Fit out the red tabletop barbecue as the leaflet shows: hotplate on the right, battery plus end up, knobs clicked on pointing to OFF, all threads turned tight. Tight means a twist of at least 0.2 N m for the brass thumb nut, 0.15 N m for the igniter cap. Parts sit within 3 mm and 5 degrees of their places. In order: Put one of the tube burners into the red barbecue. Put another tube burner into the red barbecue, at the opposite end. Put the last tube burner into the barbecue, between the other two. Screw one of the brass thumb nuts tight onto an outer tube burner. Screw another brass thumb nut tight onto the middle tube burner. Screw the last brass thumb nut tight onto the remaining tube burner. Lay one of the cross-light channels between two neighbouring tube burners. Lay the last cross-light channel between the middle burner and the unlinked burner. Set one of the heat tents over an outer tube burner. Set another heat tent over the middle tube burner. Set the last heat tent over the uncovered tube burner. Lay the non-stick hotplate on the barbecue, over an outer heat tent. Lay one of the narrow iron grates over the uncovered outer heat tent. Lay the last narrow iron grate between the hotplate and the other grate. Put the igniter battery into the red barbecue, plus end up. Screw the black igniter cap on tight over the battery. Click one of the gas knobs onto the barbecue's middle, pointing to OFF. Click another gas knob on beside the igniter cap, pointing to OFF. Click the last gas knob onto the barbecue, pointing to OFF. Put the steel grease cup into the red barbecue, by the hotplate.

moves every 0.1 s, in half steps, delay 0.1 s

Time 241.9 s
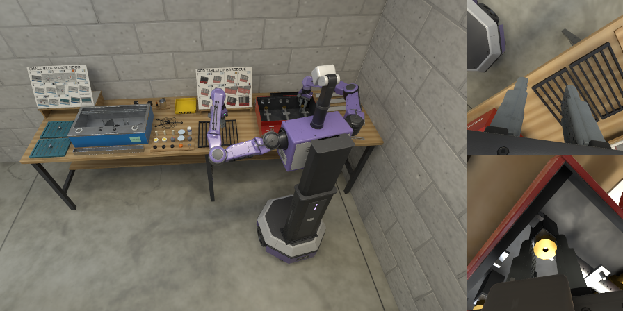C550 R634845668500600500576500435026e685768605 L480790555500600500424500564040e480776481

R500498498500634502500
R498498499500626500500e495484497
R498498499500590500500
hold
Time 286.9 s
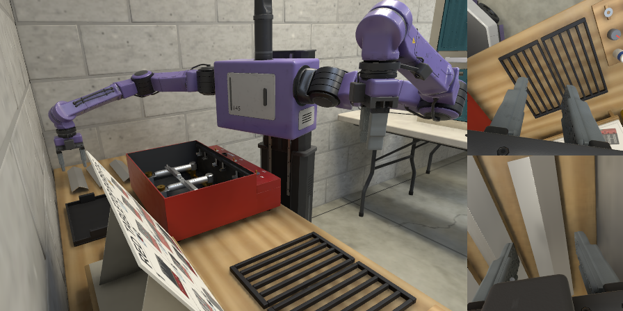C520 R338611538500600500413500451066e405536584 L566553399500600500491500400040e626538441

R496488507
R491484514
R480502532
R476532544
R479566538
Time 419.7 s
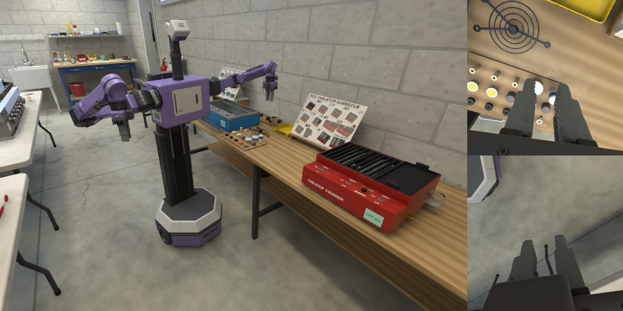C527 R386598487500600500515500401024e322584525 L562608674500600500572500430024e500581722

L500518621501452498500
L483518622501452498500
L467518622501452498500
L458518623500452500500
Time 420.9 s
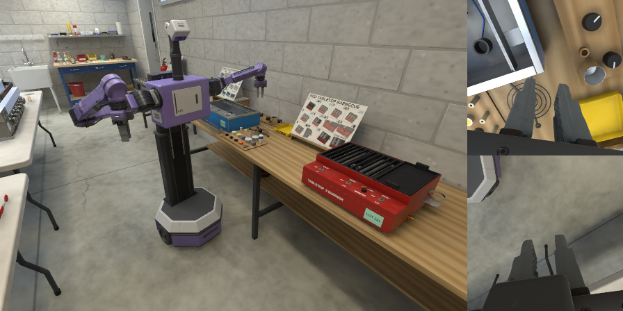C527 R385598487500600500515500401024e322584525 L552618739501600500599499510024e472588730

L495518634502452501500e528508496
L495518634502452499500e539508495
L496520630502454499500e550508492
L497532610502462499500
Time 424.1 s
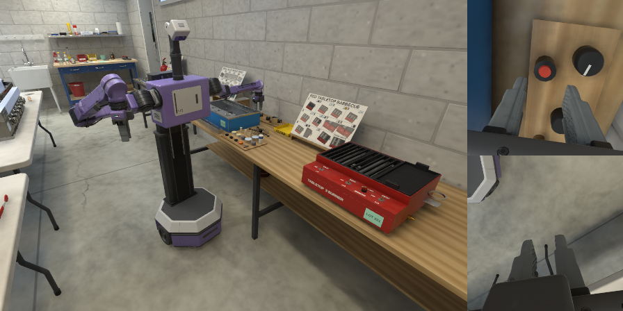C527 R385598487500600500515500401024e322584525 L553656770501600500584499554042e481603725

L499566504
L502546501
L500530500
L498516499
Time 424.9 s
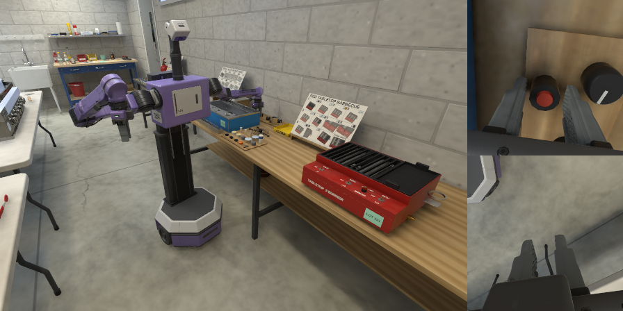C527 R385598487500600500515500401024e322584525 L552670771501600500584499554042e483607723

L500500500500500500483
hold
hold
hold
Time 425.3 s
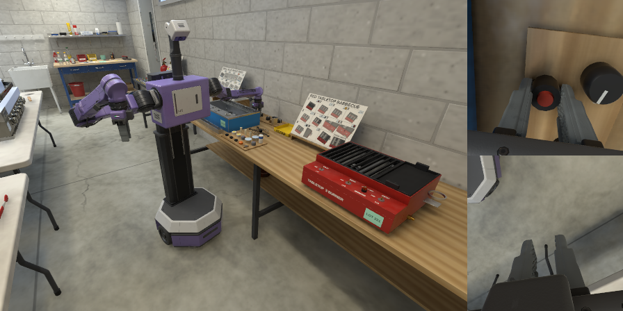C527 R385598487500600500515500401024e322584525 L552670771501600500584499554031e483607723

L500498500
L500484500
L500464500
L501430498e491482510
L502402492500496500500e488472513
L509384477500490500500e489466516
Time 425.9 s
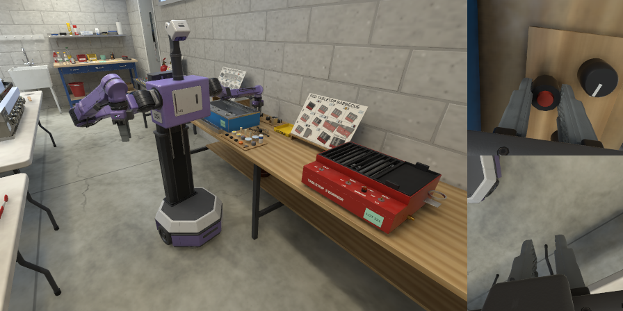C527 R386598487500600500515500401024e322584525 L552664771501600500584499554031e482605724

L515382461499480502500e492460514
L527394437499470502500
L535410416498460501500
L544430398498452501500
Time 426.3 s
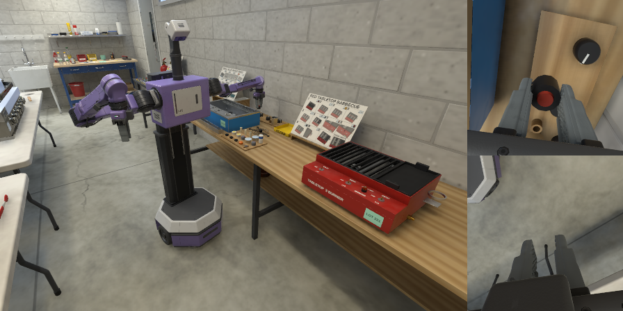C527 R385598487500600500515500401024e322584525 L554645765501600501579499562031e480599726

L549446387498446501500e511460505
L551458381498444501500
L551462380498442499500
L551464380498442499500
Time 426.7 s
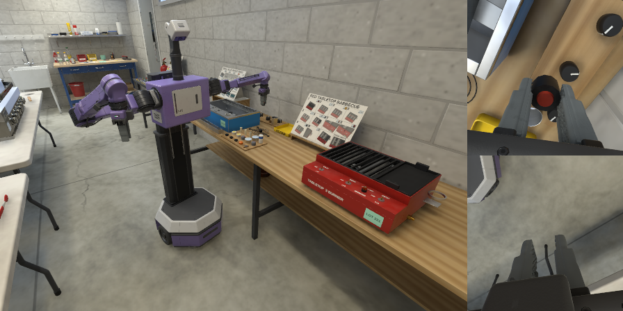C527 R385598487500600500515500401024e322584525 L562634747501600501557499582031e481592728

L551464380498442499500e542460493
L551464380498442499500
L551464380498442499500
L551464381498442499500
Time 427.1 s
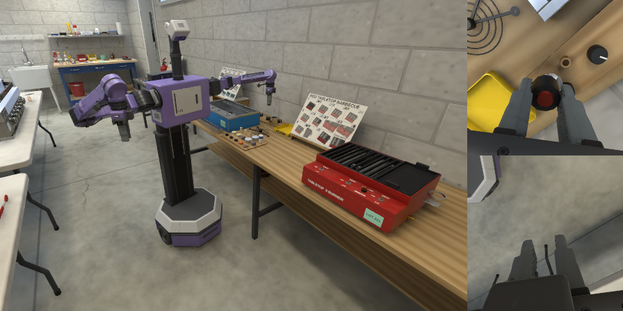C527 R385598487500600500515500401024e322584525 L571627727501600501525499597031e488584727

L551464381498444499500
L551462381498444499500
L551462381498444499500
L551464381498442499500
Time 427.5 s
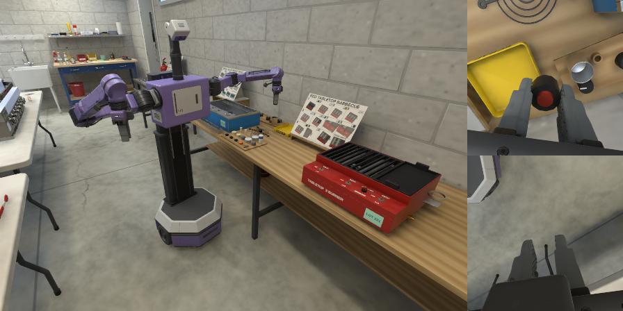C527 R385598487500600500515500401024e322584525 L580621706501600501491499600031e498578723

L551464381498442499500
L551464381500442500500
L551462381500442500500
L551464381500442500500
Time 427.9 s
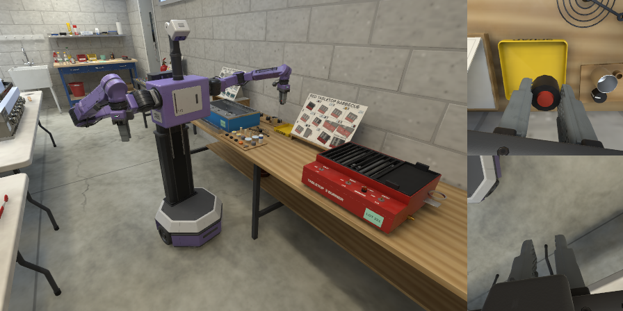C527 R385598487500600500515500401024e322584525 L589615686500600500458500591031e512576714

L551464381501442498500
L550464383501444498500
L550462383501444498500
L551462381501442498500
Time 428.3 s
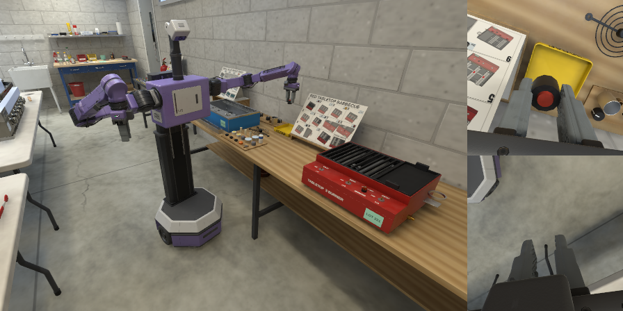C527 R385598487500600500515500401024e322584525 L598609665500600501430499571031e526578700

L551462381501442498500e551472381
L551464380501442498500e540452374
L550466385501444498500
L542490406499452498500
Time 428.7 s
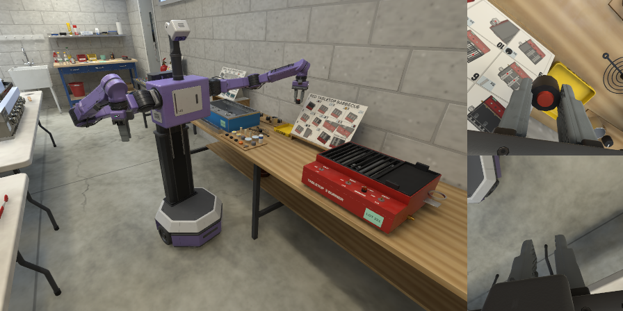C527 R386598487500600500515500401024e322584525 L607603645499600501410499543031e536574679

L531518430499464496500
L519534464501480496500
L512532487
hold
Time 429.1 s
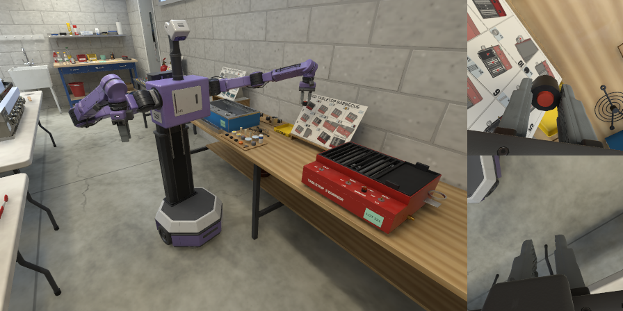C527 R385599487500600500515500401024e322584525 L613603630500600501402500521031e538569662

L501508502
hold
hold
hold
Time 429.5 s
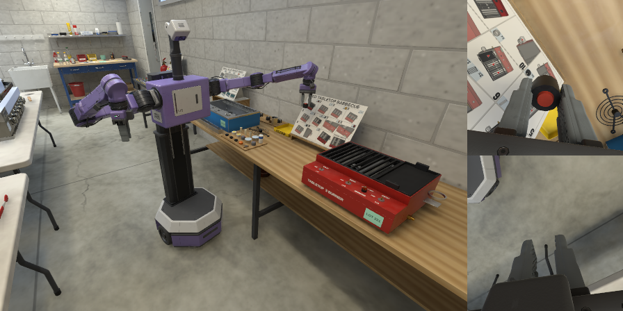C527 R385598487500600500515500401024e322584525 L613605630500600501402500520031e538570662

hold
B506500495
B515500486
B528499475
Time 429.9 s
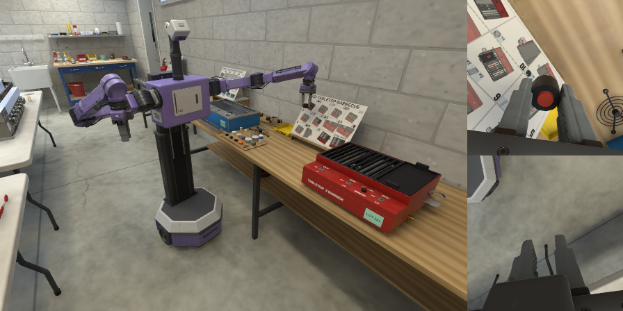C527 R385598487500600500514499401024e322584525 L614605629501600501402500520031e539570662

R502504492 L505504489 B539499464
L503504488 B550498455
B558497448
L499500496 B564497442
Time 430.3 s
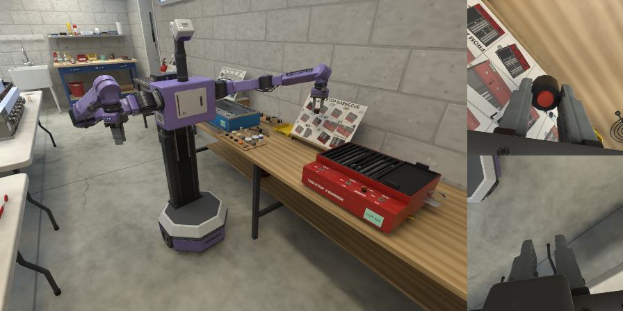C527 R382598478500600500504500400024e323584522 L624606595500600501405500530031e551570639

R498502499 B569496439
B572496437
L499500496 B574495435
L499498498500500500500 B572496437
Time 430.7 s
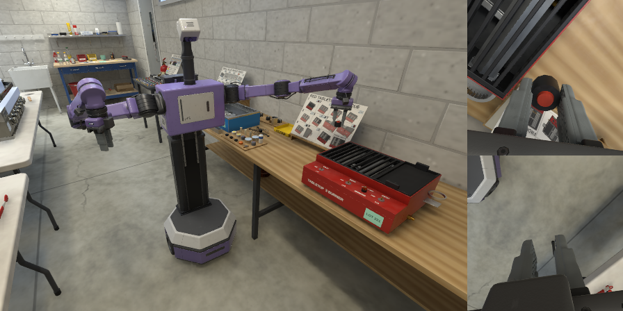C527 R374598464500600500487500401024e324584518 L633606537500600501411500546031e568570595

B569496440
B563497446
B556497451
L499498504 B546498459
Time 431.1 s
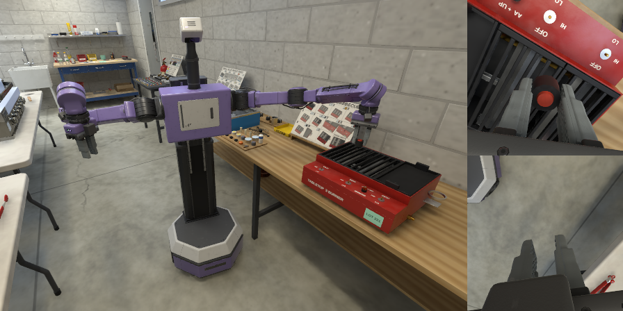C527 R365599450500600500471500404024e324584513 L632606481500600501420500560031e577570547

R499498504 B536498468
R499498504 L500498506 B525499479
R501496504 B513499489
L502498509
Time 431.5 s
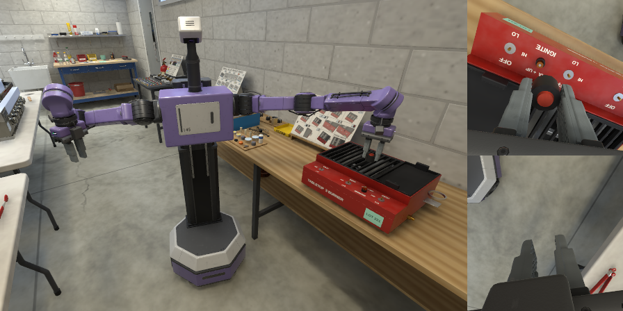C527 R359599445500600500463500407024e323584510 L628606453501600501425500567031e579570520

hold
R501498504
hold
hold
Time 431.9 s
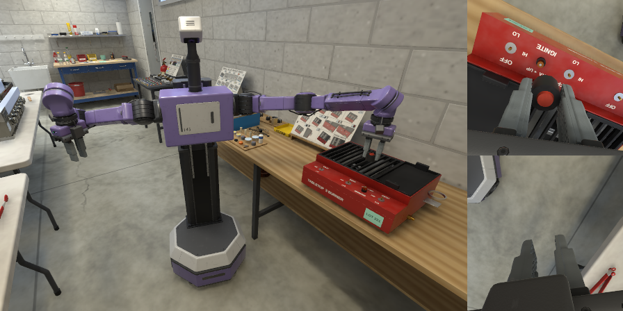C527 R359598445500600500463500407024e324584509 L628605454501600500425500567031e579570519

L501500498
hold
hold
hold
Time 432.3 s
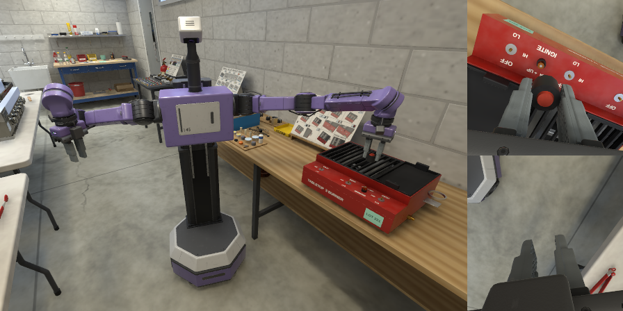C527 R359598445500600500463500407024e324584509 L628606453501600501425500567031e579570519

hold
L503514503 B500500500
L508532507
L519564514
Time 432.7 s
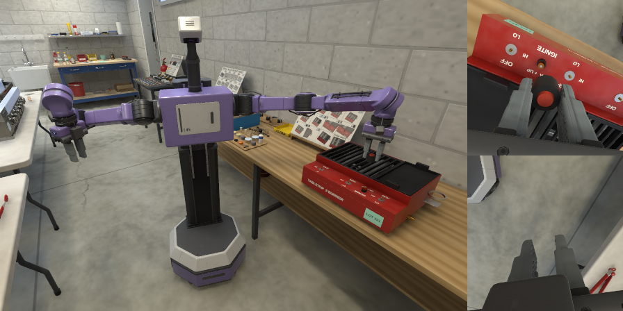C527 R359599445500600500463500407024e324584510 L628607453501600501426500567031e579570519

L525588515
L525598515
L518590511
L509564505
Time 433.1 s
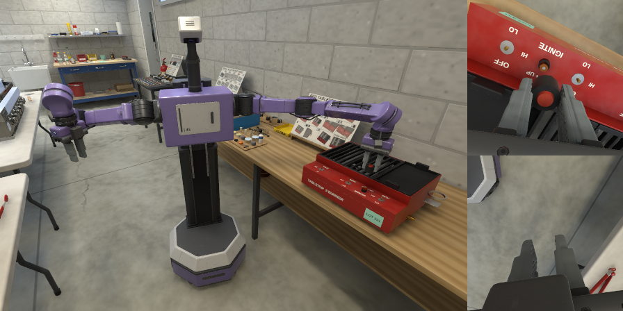C527 R359598445500600500463500407024e324584510 L632621456500600501425500567031e581575521

L503540503
L500518500
hold
hold
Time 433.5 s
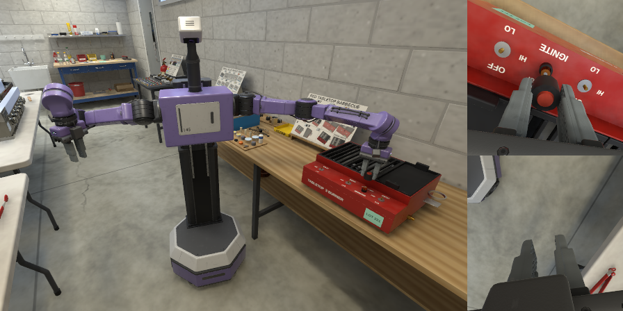C527 R359599445500600500463500407024e324584510 L633628456501600501425500567031e582578523

L500500500
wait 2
L499514502
L499532502e501516502
L499552502e499528504
L500562500e499530502
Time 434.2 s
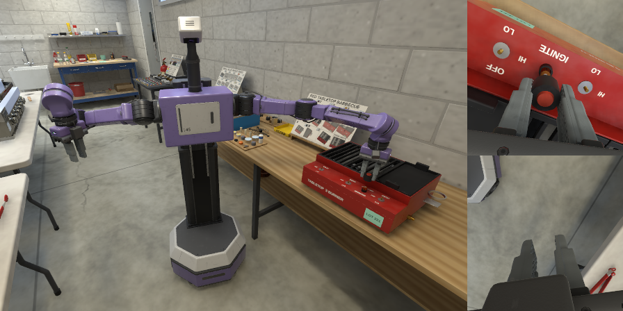C527 R359599445500600500463500407024e324584509 L633630457501600501425500567031e582579523

L500554500e500522500
L500542500e500512500
L500524500
L499518502
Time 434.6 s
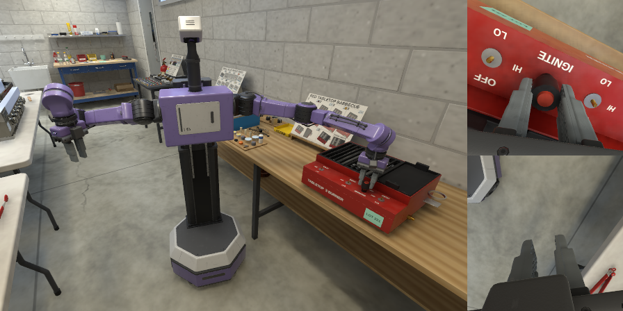C527 R359599445500600500463500407024e324584510 L633640457501600501425500567031e582583523

hold
hold
hold
L500502500500546500500
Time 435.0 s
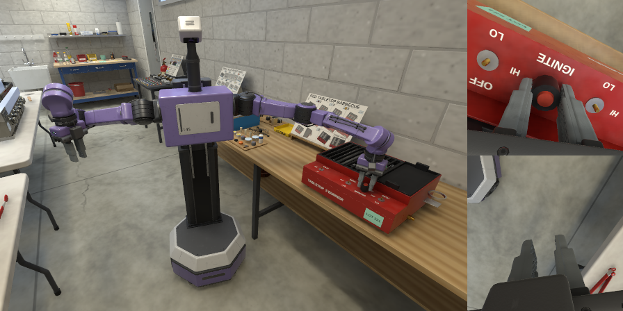C527 R359599445500600500463500407024e324584510 L633642457501600501425500567031e582584523

L500502500500592500500
L500502500502630501500
L500502500502638501500e499508496
L500502500502640501500
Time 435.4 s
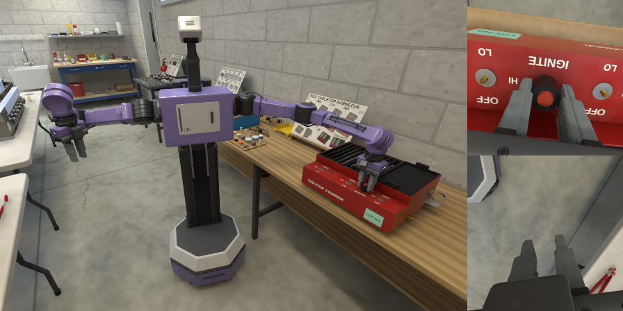C527 R359599445500600500463500407024e324584510 L633642457501600500459500591031e582584524

L500502500502640501500
L500502500502640501500
L499502502502638501500e499510496
L499502502502638501500
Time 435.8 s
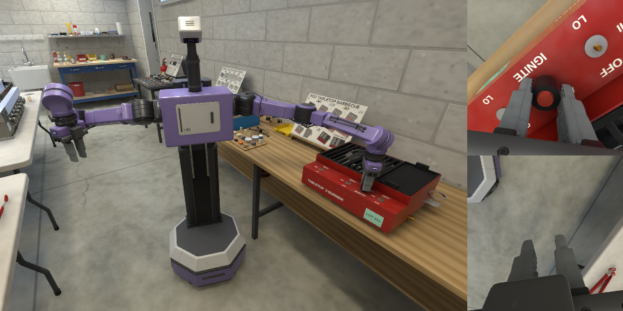C527 R359599445500600500463500407024e324584509 L633642456501600500540500591031e582584524

L501502502502638501500
L501502502502640499500
L501502502502640499500
L501502502502640499500e499510498
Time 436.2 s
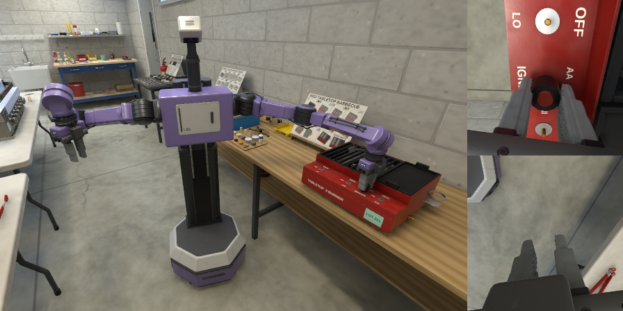C527 R359599445500600500463500407024e324584510 L633642456500600500595500532031e582586523

L501502502502638499500
L501502502502638499500
L502502501500638500500
L502500501500638500500
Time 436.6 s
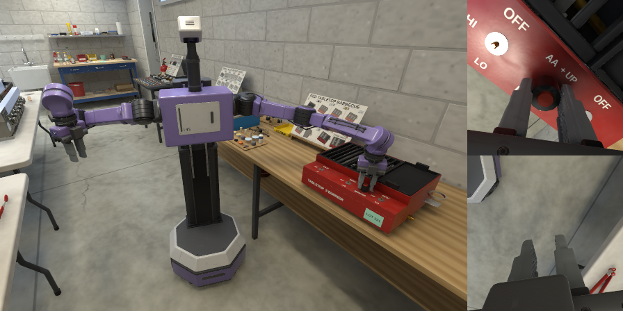C527 R359599445500600500463500407024e324584510 L632642456500600500587500451031e581587523

L502500501500638500500e498510499
L504500501500638500500
L504500501500640500500
L504500501500640500500
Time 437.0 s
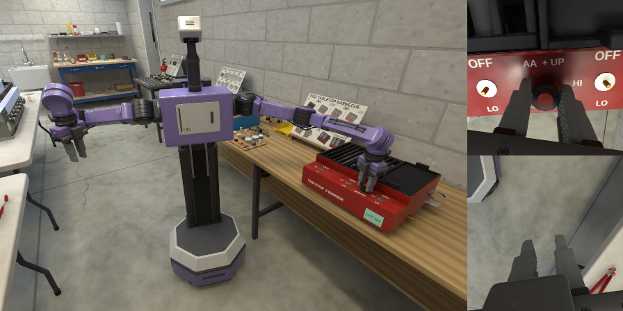C527 R359599445500600500463500407024e324584510 L632642457500600500523500403031e581588523

L504500501500640500500
L504500501500638500500e499508498
L502500501501638498500
L502500501501638498500
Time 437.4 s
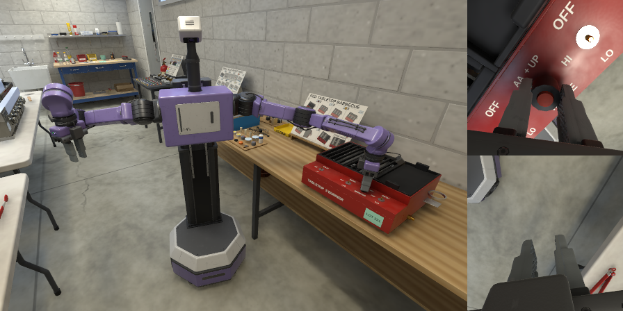C527 R359599445500600500463500407024e324584510 L632642457500600500443500418031e581588523

L502500501500632500500
L502500501500592500500
L502500501501548498500
hold
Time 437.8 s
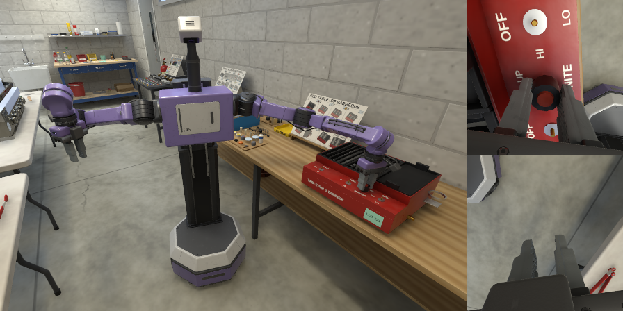C527 R359599445500600500463500407024e324584509 L632642457500600500402500481031e581589523

hold
hold
L502500501500500500510
L502500501500500500507
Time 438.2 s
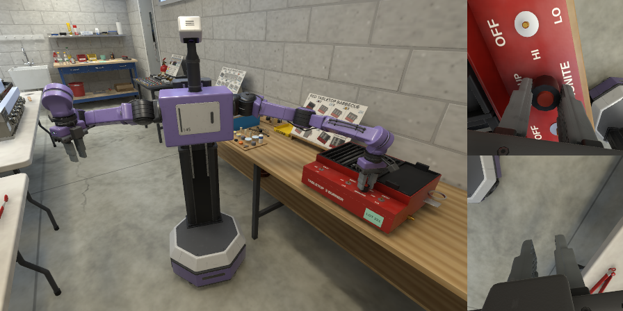C527 R359599445500600500463500407024e324584509 L632642457500600500401500487031e581589523

hold
hold
L501500498501492498500
L500502500500480500500
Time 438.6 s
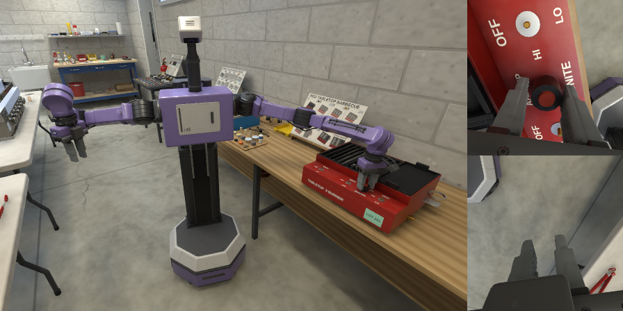C527 R359599445500600500463500407024e324584509 L633642457500600500401500487038e581589523

L500504500498450499500
L500504500498414499500e501506504
L500502500498384499500
L500500500500370500500
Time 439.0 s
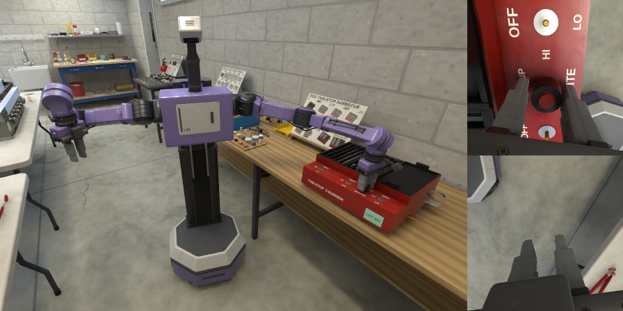C527 R359599445500600500463500407024e324584509 L633643457501600500411501454038e581589524

L500500500500366500500
L500498500500366500500
L500498500498366501500e502500501
L499498502498366501500
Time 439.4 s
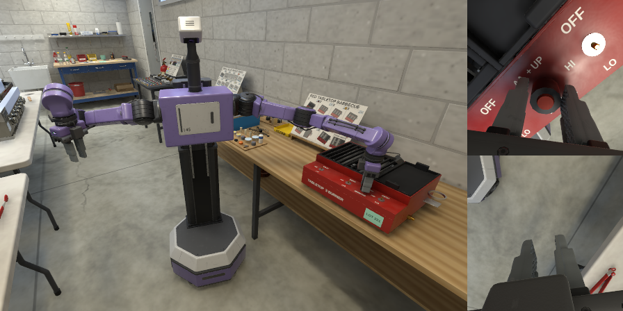C527 R359599445500600500463500407024e324584509 L633643457501600500471500404038e582588523

L499500502499366502500
L500500500500366500500
L500500500500366500500
L498500499500366500500e500498500
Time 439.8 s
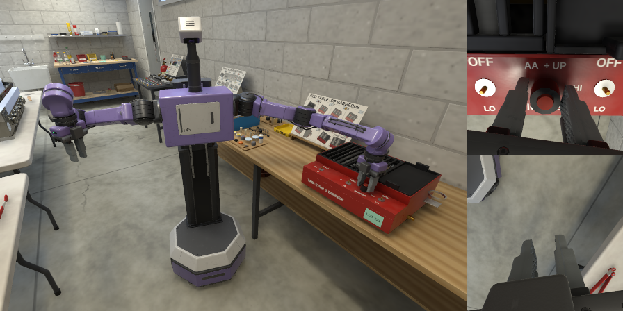C527 R359598445500600500463500407024e324584509 L633643457501600500549499413038e582587524

L500500500499366502500
L500500500499366502500
L500500500500366500500
L500500500500366500500e498502499
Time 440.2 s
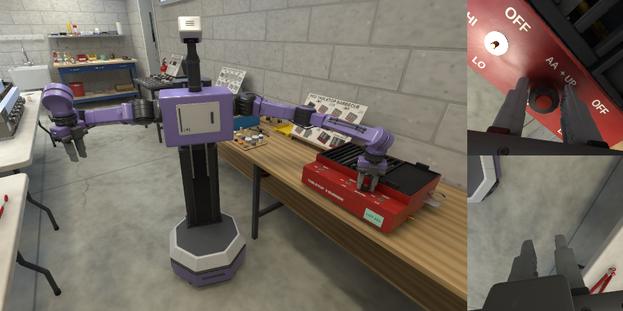C527 R359598445500600500463500407024e324584509 L633643457501600500597499475038e582587524

L500500500500366500500
L500500500498366501500
L500500500498366499500
L499498502500366500500
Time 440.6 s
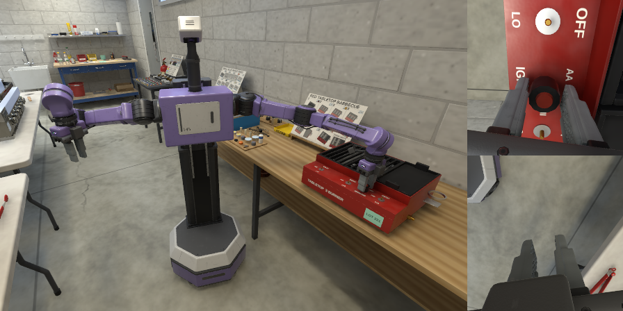C527 R359599445500600500463500407024e324584510 L633643457501600500585499552038e582586523

L500500500500366500500e498498499
L500500500499366502500
L500500500498366501500
L500500500498366501500
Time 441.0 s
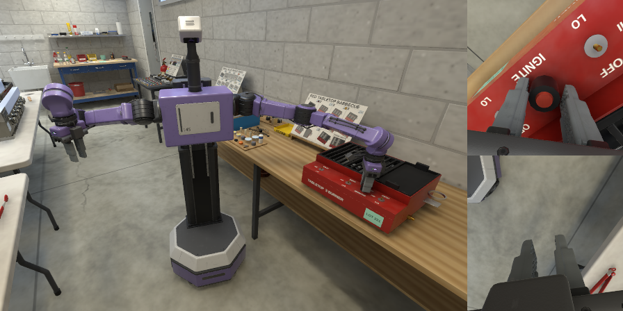C527 R359599445500600500463500407024e324584510 L633643457501600500522500598038e582585523

L499498502500366500500
L500500500500366500500e498498499
L500500500500366500500
L500500500498366499500
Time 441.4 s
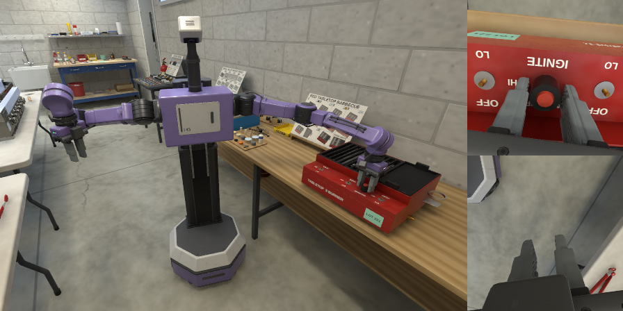C527 R359599445500600500463500407024e324584510 L633643457501600500444500583038e582584524

L500500500498390499500
L500498500500434500500
L500500500500474500500
hold
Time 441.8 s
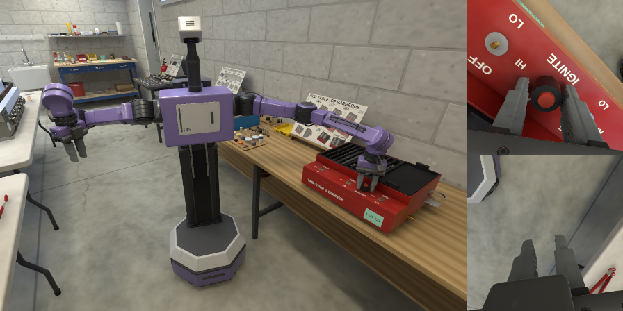C527 R359598445500600500463500407024e324584509 L633643457501600500408501538038e582583524

hold
hold
L499500502500500500487
hold
hold
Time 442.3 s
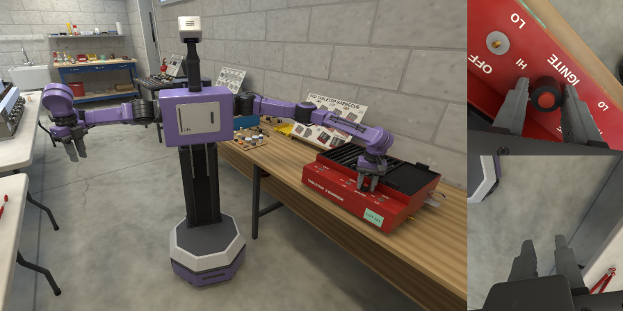C527 R359598445500600500463500407024e324584509 L633643457501600500407501538032e582583524

hold
L502498501500524500500
L502498501500568500500e500506500
L502498501500610500500
L500498500500632500500
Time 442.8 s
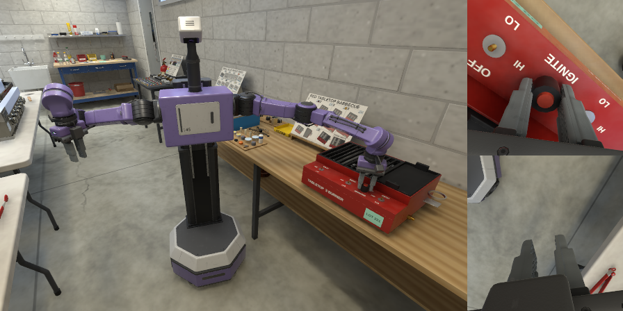C527 R359599445500600500463500407024e324584510 L633643457501600500413500549031e582583524

L500498500500636500500e499510498
L500498500501636498500
L500498500501636498500
L500498500501638498500
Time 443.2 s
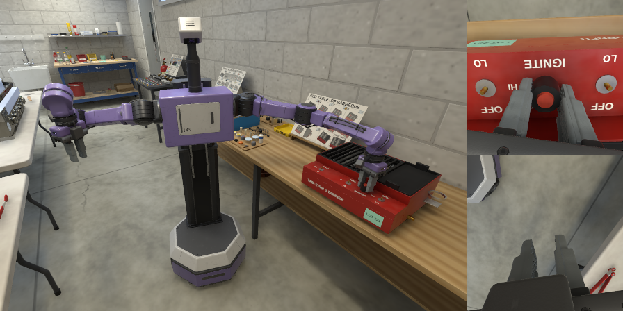C527 R359598445500600500463500407024e324584509 L633643457500600500475500597031e582585524

L499498502502638499500
L499498502502636499500e499508498
L499498502502636499500
L501498502502636499500
